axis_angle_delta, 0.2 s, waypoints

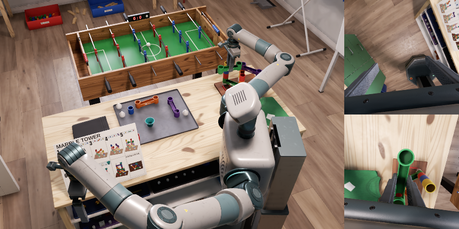R 13 -804 248, 1 0 -100, 32 -95 0, 24. L 628 272 501, 0 0 -100, 0 -100 0, 128. Base. Camera 295 916 1610, 3 -70 -72, -100 -3 -2

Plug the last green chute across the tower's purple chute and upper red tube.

right position: -7.9 -3.1 -0.1; rotation: -0.24 0.15 0.96 1.6; gripper: 0.0
left position: 0.0 0.0 0.0; rotation: -0.78 -0.63 -0.02 0.1
base: 0.0 0.0 0.0
